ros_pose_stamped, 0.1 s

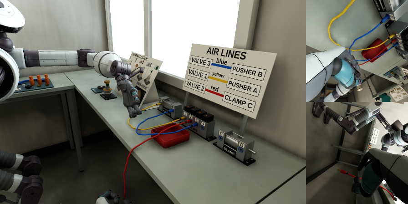R 468 -618 688, 76 55 -34, -56 82 9, 12, tips 24 35 133, 26 81 135, 9 54 93. L 612 -476 990, -19 -98 3, 1 2 100, 25, tips 21 -35 153, 30 -81 155, 6 -81 155. Camera 280 -1184 1320, 47 80 -37, 86 -50 0
right_pose: {position: {x: 0.4675, y: -0.6179, z: 0.6883}, orientation: {x: -0.217, y: 0.788, z: 0.203, w: 0.539}}
right_gripper: {position: 0.0121}
right_thumb: {thumb_x: 0.0242, thumb_y: 0.0350, thumb_z: 0.1333}
right_index: {index_x: 0.0258, index_y: 0.0811, index_z: 0.1353}
right_middle: {middle_x: 0.0089, middle_y: 0.0540, middle_z: 0.0928}
left_pose: {position: {x: 0.6125, y: -0.4760, z: 0.9900}, orientation: {x: 0.695, y: -0.065, z: -0.070, w: 0.713}}
left_gripper: {position: 0.0250}
left_thumb: {thumb_x: 0.0213, thumb_y: -0.0353, thumb_z: 0.1531}
left_index: {index_x: 0.0296, index_y: -0.0809, index_z: 0.1545}
left_middle: {middle_x: 0.0061, middle_y: -0.0805, middle_z: 0.1545}

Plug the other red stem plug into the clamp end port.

right_pose: {position: {x: 0.4667, y: -0.6174, z: 0.6883}, orientation: {x: -0.217, y: 0.789, z: 0.202, w: 0.539}}
right_gripper: {position: 0.0126}
right_thumb: {thumb_x: 0.0243, thumb_y: 0.0351, thumb_z: 0.1334}
right_index: {index_x: 0.0262, index_y: 0.0818, index_z: 0.1350}
right_middle: {middle_x: 0.0089, middle_y: 0.0541, middle_z: 0.0930}
left_pose: {position: {x: 0.6126, y: -0.4760, z: 0.9899}, orientation: {x: 0.695, y: -0.065, z: -0.070, w: 0.713}}
left_index: {index_x: 0.0296, index_y: -0.0811, index_z: 0.1546}
